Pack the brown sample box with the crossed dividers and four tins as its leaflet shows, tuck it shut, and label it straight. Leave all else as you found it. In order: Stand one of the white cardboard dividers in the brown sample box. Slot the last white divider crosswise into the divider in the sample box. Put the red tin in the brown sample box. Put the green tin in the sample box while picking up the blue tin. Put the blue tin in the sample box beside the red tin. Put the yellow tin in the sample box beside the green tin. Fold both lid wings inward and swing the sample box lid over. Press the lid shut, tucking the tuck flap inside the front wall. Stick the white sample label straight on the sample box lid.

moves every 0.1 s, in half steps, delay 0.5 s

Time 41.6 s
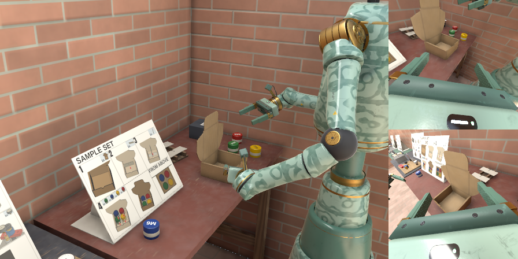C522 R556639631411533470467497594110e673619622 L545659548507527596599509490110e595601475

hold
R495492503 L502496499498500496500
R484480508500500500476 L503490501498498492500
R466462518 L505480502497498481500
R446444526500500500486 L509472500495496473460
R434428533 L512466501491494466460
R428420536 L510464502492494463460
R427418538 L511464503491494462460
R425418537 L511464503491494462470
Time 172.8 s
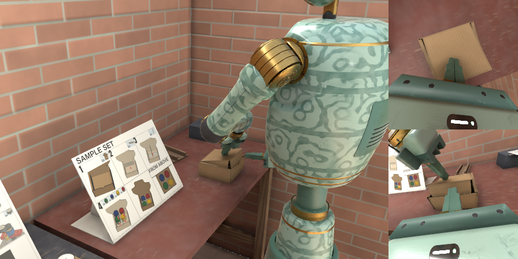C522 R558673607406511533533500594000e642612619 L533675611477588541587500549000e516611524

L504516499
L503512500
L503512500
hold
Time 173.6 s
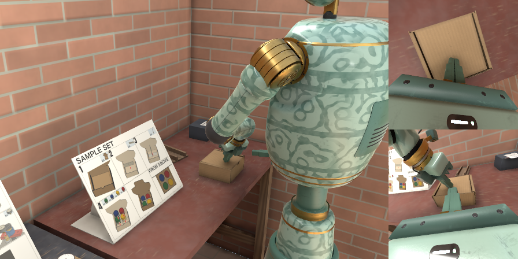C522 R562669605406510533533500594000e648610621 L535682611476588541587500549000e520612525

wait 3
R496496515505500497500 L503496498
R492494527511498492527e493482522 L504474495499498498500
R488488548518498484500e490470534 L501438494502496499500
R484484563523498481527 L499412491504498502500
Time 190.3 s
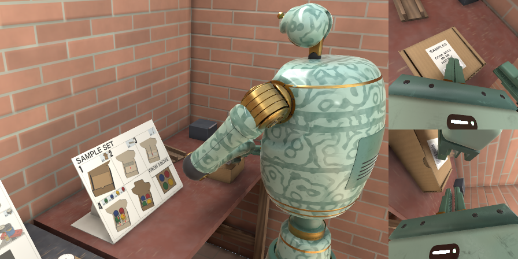C522 R559672619424524561479403511009e647630634 L537681614481564575597500525000e503640517

R503492498500500500540 L501484494500500500510
R507480493500500500540 L502466489500500500540
R515458487500500500521 L504438475500500500534
R522444482 L507426465
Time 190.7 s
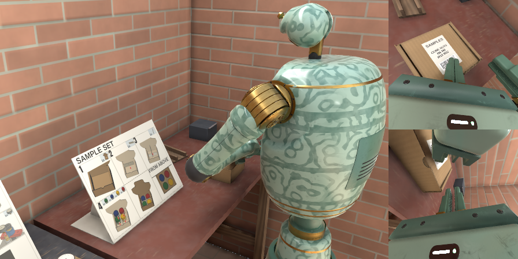C522 R559672619424523561479403511009e647630634 L541681613481564574597500525000e504642516

R516460488 L506446474e517522476
Le546540468
R500498500 Le561546464
L500500500e565544467
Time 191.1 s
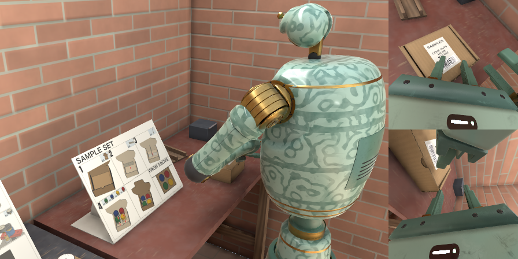C522 R560671619424524561479403511049e647630634 L541678611481564574597500525037e504641516

Le567540467
L499500498501500502508e571536469
R503492498 L501480484e559526473
R507480493 L507452465500498500500e543516477
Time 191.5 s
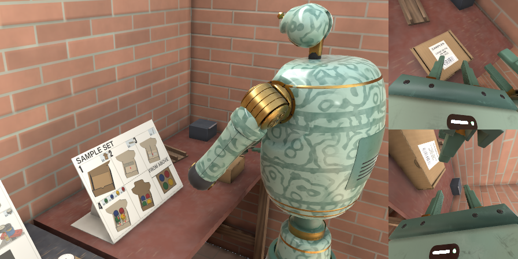C522 R563663617424524561479403511050e651628634 L542667607481565574597500525042e507645511

R507478493 L511444460
L508460473
R502498499 L502480486
hold
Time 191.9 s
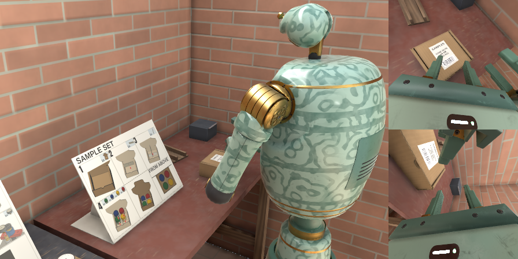C522 R563663616424524561479403511050e650629634 L542667606481565574597500525050e521654504

hold
L502498499
hold
hold
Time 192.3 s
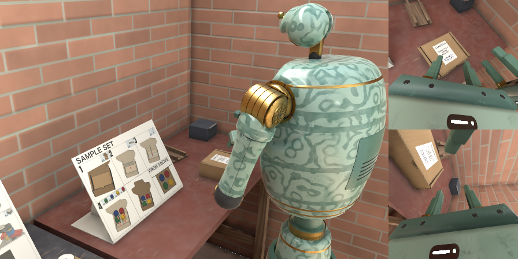C522 R564660615424524561479403511050e651628635 L544658600481564574597499525050e527656501

hold
hold
hold
hold
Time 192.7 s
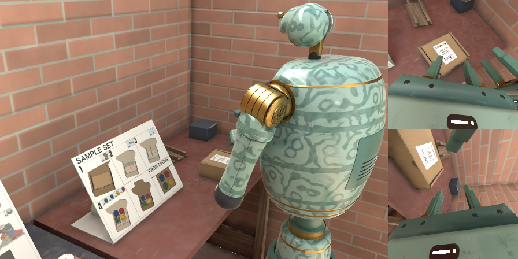C522 R564660615424524561479403511050e652628634 L544657600481564574597500526050e528656501

hold
hold
hold
hold
